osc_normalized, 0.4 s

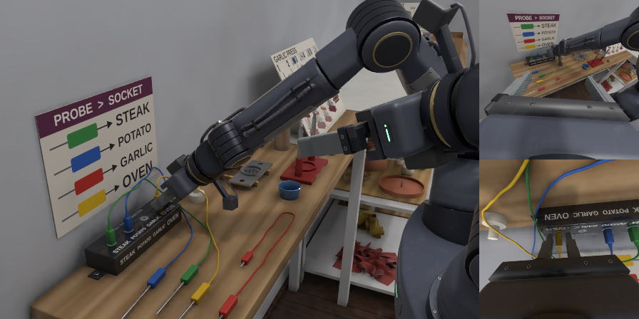R 653 -2 59, 72 -8 -69, 11 99 0, 25. L 268 246 341, 70 -59 -41, -61 -78 8, 110. Base. Camera 229 741 512, 30 -87 -39, -95 -32 0

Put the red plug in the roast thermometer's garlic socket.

[-0.028, 0.002, 0.029, 0.005, 0.003, 0.000, 0.55, 0.000, 0.000, 0.000, 0.000, 0.000, 0.000, -1.00, 0.000, 0.000, 0.000]
